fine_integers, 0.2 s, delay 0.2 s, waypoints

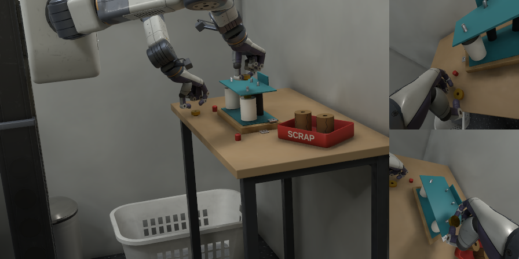R 541 -63 149, 0 0 -100, 79 62 0, 13, tips 18 27 106, 17 66 109, 6 45 63, -10 43 56, -22 41 51. L 438 177 25, 0 0 -100, -88 -47 0, 22, tips 16 -21 106, 17 -72 108, 6 -44 74, -10 -40 66, -21 -39 60. Base. Camera -4 -1795 540, 21 94 -28, 97 -24 -8
54132,-6307,14880,-13685,-28219,-11,1330,1768,2716,10635,1719,6625,10853,617,4468,6282,-995,4310,5569,-2187,4134,5101,43767,17734,2511,-26878,16230,-33,2160,1630,-2130,10610,1681,-7199,10794,607,-4380,7447,-981,-4018,6585,-2129,-3893,5953,0,0,0

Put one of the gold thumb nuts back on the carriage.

54984,-5371,13651,-13145,-28466,-47,0,1809,3306,10418,1820,5919,10553,617,4470,6273,-1008,4337,5555,-2111,4052,5186,43739,17693,2528,-26787,16433,60,2171,1617,-2126,10602,1681,-7215,10800,607,-4377,7479,-984,-4022,6634,-2104,-3896,5992,5,9,8
